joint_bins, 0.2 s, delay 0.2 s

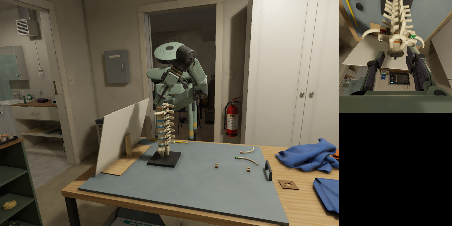R joints -58 113 64 61 48 107 -126, 747 104 1186, 9 -52 -85, 98 19 -1, 55. Torso joints 621. Base. Camera 1627 413 1355, -93 -28 -24, -27 96 -4

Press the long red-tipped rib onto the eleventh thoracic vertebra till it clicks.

130 134 127 109 128 139 137 109 128 128 128 128
